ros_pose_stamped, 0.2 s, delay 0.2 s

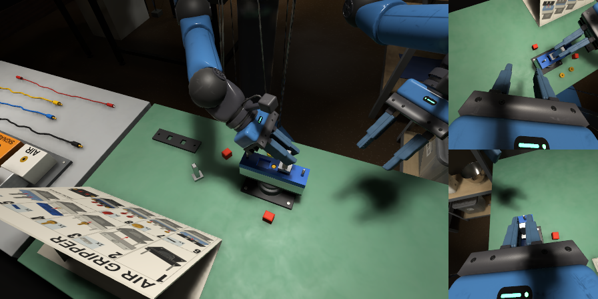R 608 83 1008, 25 76 -60, 95 -31 -1, 15. L 640 227 1068, 37 -53 -76, -82 -57 0, 46. Base. Camera 913 6 1433, -59 -13 -80, -10 99 -8
right_pose: {position: {x: 0.6084, y: 0.0826, z: 1.0083}, orientation: {x: -0.727, y: -0.523, z: -0.359, w: 0.262}}
right_gripper: {position: 0.0153}
left_pose: {position: {x: 0.6396, y: 0.2275, z: 1.0683}, orientation: {x: 0.833, y: -0.434, z: 0.305, w: 0.158}}
left_gripper: {position: 0.0459}
base: {forward: 0.0000, left: 0.0000, turn_left: 0.000}

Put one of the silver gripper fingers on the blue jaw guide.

right_pose: {position: {x: 0.6085, y: 0.0837, z: 1.0016}, orientation: {x: -0.729, y: -0.520, z: -0.360, w: 0.261}}
right_gripper: {position: 0.0000}
left_pose: {position: {x: 0.6393, y: 0.2276, z: 1.0685}, orientation: {x: 0.832, y: -0.434, z: 0.305, w: 0.158}}
